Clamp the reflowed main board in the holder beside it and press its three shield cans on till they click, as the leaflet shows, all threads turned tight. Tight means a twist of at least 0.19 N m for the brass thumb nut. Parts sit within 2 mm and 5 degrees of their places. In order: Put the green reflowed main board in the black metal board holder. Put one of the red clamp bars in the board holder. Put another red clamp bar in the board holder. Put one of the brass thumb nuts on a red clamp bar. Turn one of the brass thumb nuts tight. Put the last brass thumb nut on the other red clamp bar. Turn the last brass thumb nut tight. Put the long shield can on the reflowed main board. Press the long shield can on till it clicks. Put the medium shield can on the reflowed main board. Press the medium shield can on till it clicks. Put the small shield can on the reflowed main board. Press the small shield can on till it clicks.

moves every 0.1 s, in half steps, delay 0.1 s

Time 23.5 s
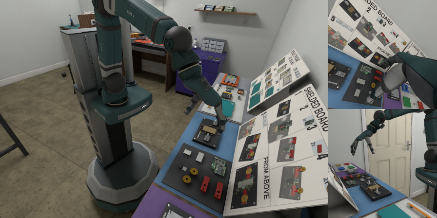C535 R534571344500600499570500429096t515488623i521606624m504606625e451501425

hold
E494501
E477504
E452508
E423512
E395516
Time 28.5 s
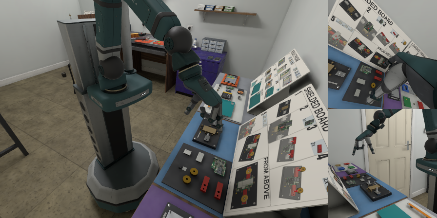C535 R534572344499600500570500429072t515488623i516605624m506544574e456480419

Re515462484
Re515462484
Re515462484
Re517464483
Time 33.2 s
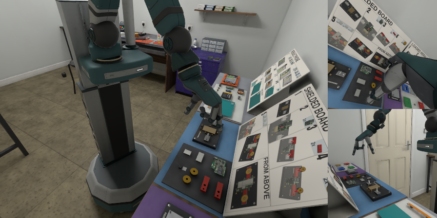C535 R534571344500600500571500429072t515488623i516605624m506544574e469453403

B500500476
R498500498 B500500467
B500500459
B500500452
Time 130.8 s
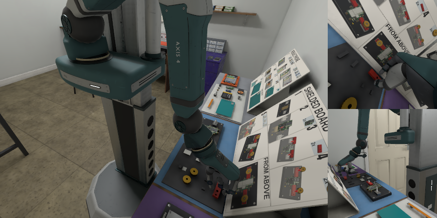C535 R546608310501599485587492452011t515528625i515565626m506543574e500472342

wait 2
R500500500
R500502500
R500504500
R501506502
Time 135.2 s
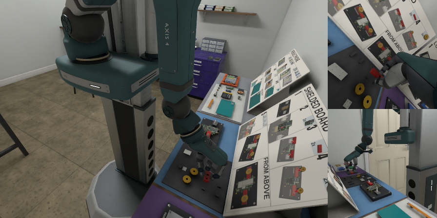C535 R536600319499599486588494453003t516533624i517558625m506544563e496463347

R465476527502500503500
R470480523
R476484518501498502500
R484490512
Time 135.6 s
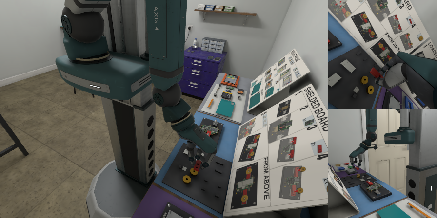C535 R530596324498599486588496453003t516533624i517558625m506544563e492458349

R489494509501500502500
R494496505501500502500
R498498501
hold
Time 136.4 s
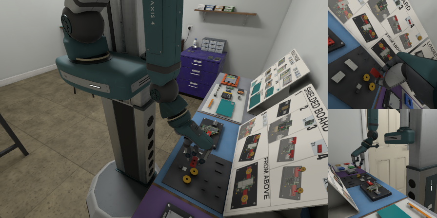C535 R528595325497599490587498450003t516533624i517558625m506544563e491456350

R499500496520524500500
R501500494523528500500
R499500493521528501500
R499500493520528500500
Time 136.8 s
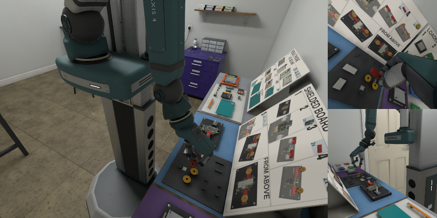C535 R528595324496600505577506437003t516533624i517558625m506544563e490455350

R499500493520528500500
R498500494520528502500
R498500494520528502500
R498500494518530501500
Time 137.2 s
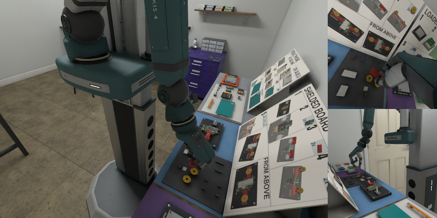C535 R528595324498598520563516424003t516533624i517558625m506544563e489455349

R498502494518530501500
R498502494517530502500t503517494m500501500
R498500494518530504500
R498500494518530504500
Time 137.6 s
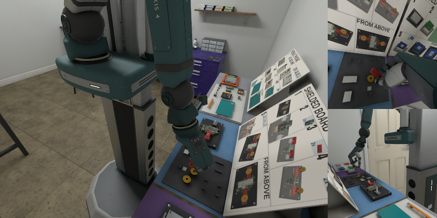C535 R528596323504594534542530414004t517533624i517558625m506545563e488455348

R498502494515530503500
R498502494515530503500
R496502495515530503500
R496502495515530506500
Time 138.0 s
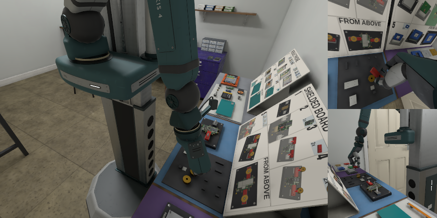C535 R528596322510589544521541411004t517533624i517558626m506545563e488456346

R496500495515530506500
R496500495514530505500
R498500497512530506500
R498502497512530506500
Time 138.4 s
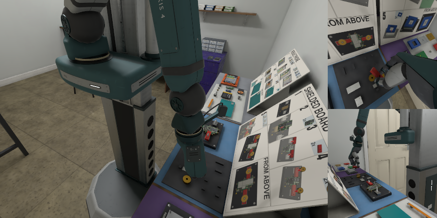C535 R528596322518585550499550414004t517533624i517558626m506545563e488457345

R498502497513530507500
R499502496512530509500
R498502497512530509500
R498500497509530508500
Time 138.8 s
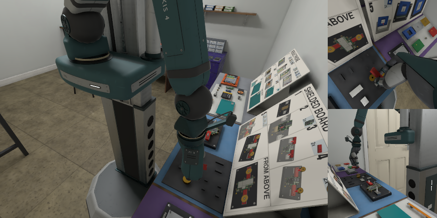C535 R528596321524582552478557421004t517533624i517558626m506545563e489458344

R498500497509530508500
R499500498510530510500
R499500498510530510500
R499500498509530511500
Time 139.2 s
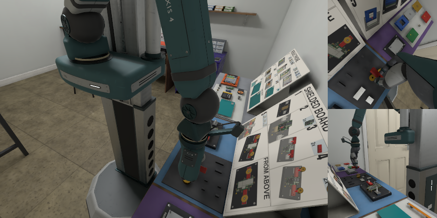C535 R528596321530580552459560431004t517533624i517558626m506545563e489459344

R499500498509528511500
R499502498507528512500
R499502498506528511500
R499500498506530511500
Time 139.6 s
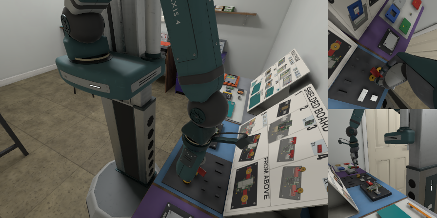C535 R528597320535579550441560445004t517533624i517558626m506545563e491461343

R500500500505530514500
R498500501505528514500
R499500498505528514500
R499500498504528515500
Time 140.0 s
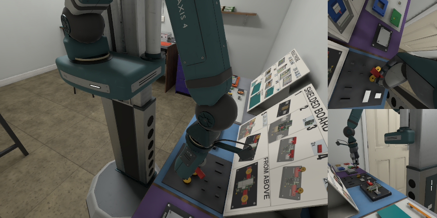C535 R528597320538581544424555464004t518533624i517558626m506545563e492463342

R500500497504528515500
R500500500504526515500
R500500500502526516500
R502500499502526516500
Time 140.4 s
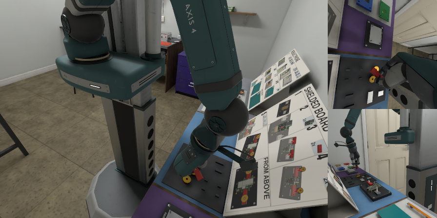C535 R528597319537584540414547480004t518533624i517558626m506545563e494465341

R502500499501526517500
R500500500501526517500
R500500500501526517500
R500500500499526518500
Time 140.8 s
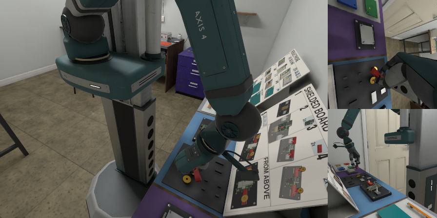C535 R528597319533588533407536498004t518533624i517558626m506545563e496468341

R502500499499526518500
R502500499499524518500
R502500499498524520500
R500500497498524520500
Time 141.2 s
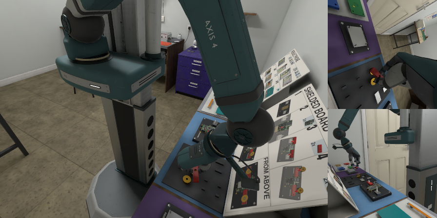C535 R528597318525593526404521518004t518533624i517558626m506545563e499473340

R500500497498524520500
R502500499496522521500
R503500500496522521500t501516495i501485495
R503500500496522521500
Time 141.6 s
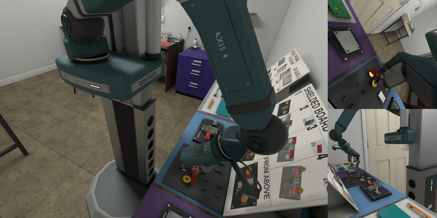C535 R528597318515597520406507534004t518533624i517559626m506545563e502478339

R502500499493522521500
R502500499495520519500
R502500499495516516500
R502500499497510512500
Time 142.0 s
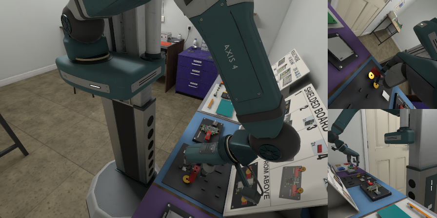C535 R528597317503599515412496547003t518534624i516559626m506545563e504483339

R499500498498506507500
R499500498498504504500
Rt500515495i503484494
R500500500500500500500
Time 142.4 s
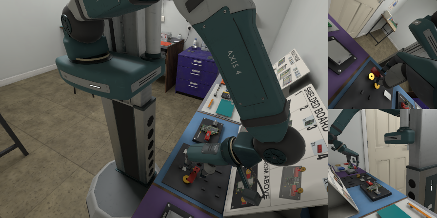C535 R528597317500599514414493550003t518534624i516559626m506545563e504485338

hold
hold
B494500500
B484500500
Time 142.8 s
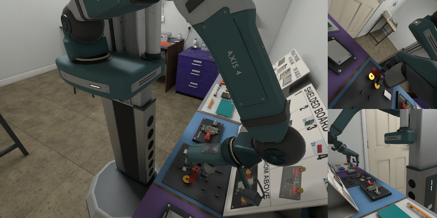C535 R528597317500599514414493550003t517534624i517559626m506545563e505485339

B471500500
B460500500
B451500500
B444500500
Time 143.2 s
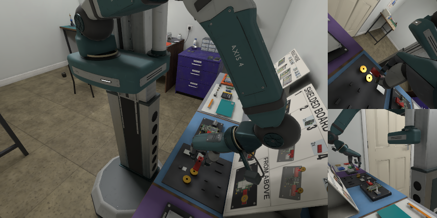C535 R534597329500599514414493550003t517534624i517559626m506545563e510485348

B437500500
B434500500
B432500500
B433500500
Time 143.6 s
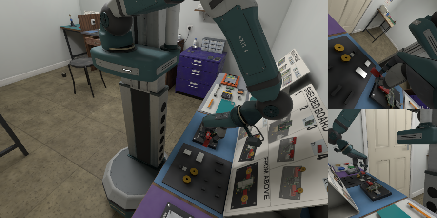C535 R548597356500599514413493550003t517534624i517559626m506545563e525485377

B437500500
B442500501
B449500501
B459500500
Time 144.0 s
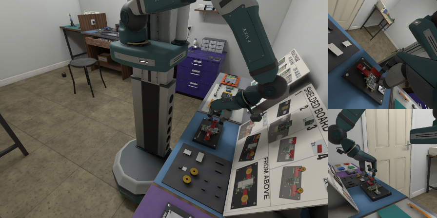C535 R561597378500599513413493550003t517534624i517559626m506545563e537485399

B470500500
B481500500
hold
hold
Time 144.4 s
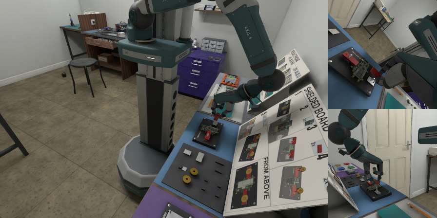C535 R565597386500599513413493550003t517534624i517559626m506545563e541485407

hold
hold
hold
R500502500
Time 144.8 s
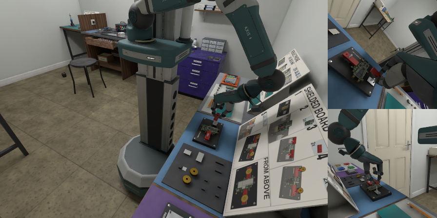C535 R565597386500599514413493550003t517534624i517559626m506545563e541485407

R499506498t500515495i502483494
R498510501
R498512501501500502500
R498512501
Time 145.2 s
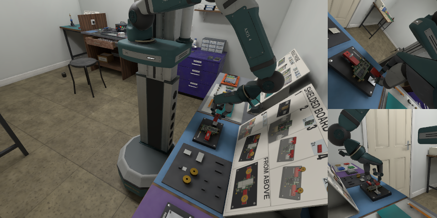C535 R564599386500599514413493550003t516534624i516559626m506545563e542486407

R500512500
R500510500
R498508501
R498506501
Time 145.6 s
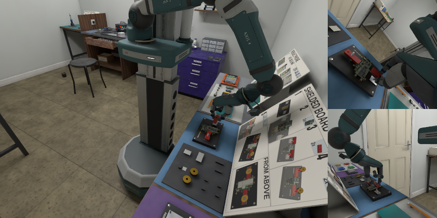C535 R564601386499599514414492550003t516534624i516559626m506545563e542488406

R500504500
hold
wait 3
R501500502
R503502500
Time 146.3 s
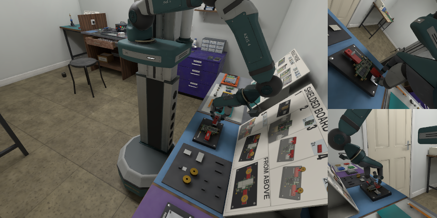C535 R564602386499599514414492550003t516534624i516559626m506545563e542489406

hold
R500502500
hold
R500502500
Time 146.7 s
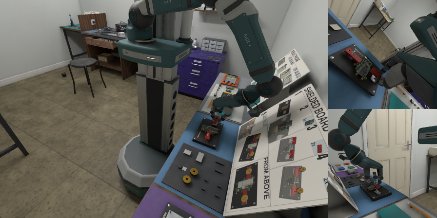C535 R565603386499599514413492550003t516534624i516559626m506545563e542489406

R500502500
R500502500
R500504500
hold
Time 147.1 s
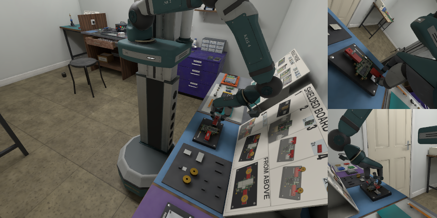C535 R565603386499599514413492550003t516534624i516559626m506545563e542490406

R500500500
hold
hold
hold
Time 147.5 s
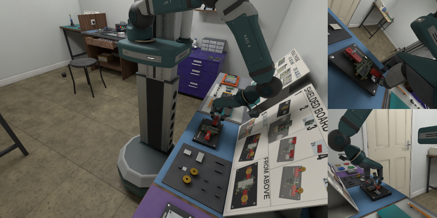C535 R565603386499599514413492550003t515534624i516559626m506545563e542490406

hold
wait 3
R500500503
hold
R498502501
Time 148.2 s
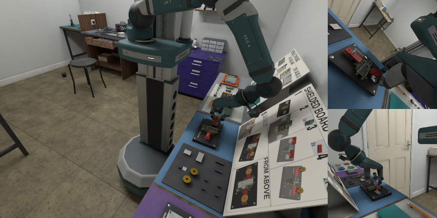C535 R565603386499599514413492549003t515534624i516559626m506545563e542489406

hold
R500504500
R500504500
R500504500
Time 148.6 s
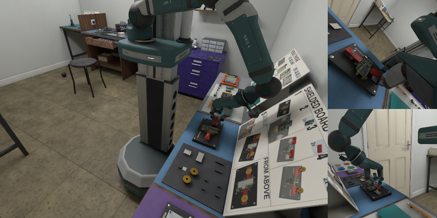C535 R565604386499599514413492549003t515534624i516559626m506545563e543490406

R500504500
hold
R500502500
R498504501
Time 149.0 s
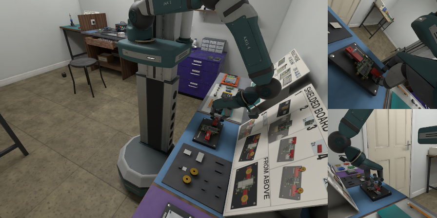C535 R565604386499599514413492549003t515534624i516559626m506545563e543491406

R498504501
R500504500
hold
R500502500
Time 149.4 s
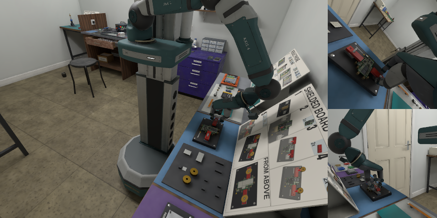C535 R565605386499599514413492549003t515534624i516559626m506545563e543491406

R498502501
hold
hold
hold
hold
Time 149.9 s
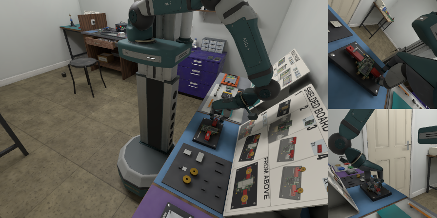C535 R564606386499599514413492549003t515534624i516559626m506545563e543491406

hold
R500500500
R500502500
hold
R500502500
R500502500
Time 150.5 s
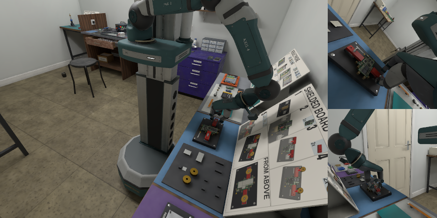C535 R565606386499599514413492549003t515534624i516559626m506545563e543492406

R500504500
hold
R498502501
R498502501
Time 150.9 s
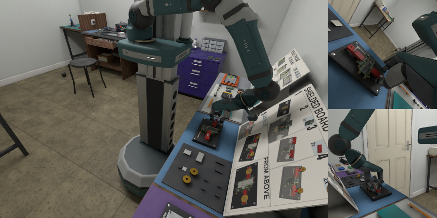C535 R565607386499599514413492549003t515534624i516559626m506545563e543492406

R500504500t501514496i503482493
hold
R500502500
R500502500500500500500
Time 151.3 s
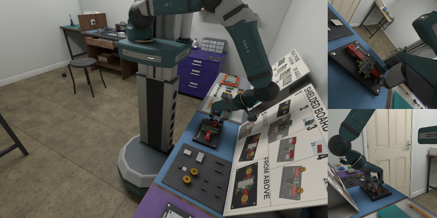C535 R565607386499599514413492549004t515533625i516558626m506545563e543493406

R500504500
Rt503516495
R500502500
R500502500
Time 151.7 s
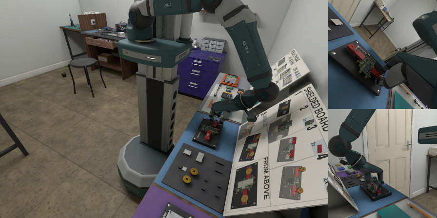C535 R564608386499599514413492549004t515533625i516558626m506545563e543493405

R500504500
R500504500
R500500500
hold
hold
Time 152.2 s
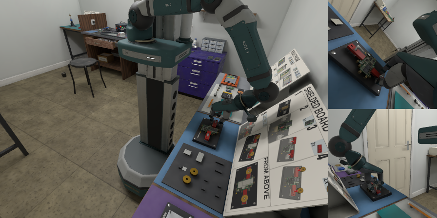C535 R565608386499599514413492549004t515533625i516558626m506545563e543493405

hold
hold
hold
Rt502514495i502485494
Rt501506498i501493498
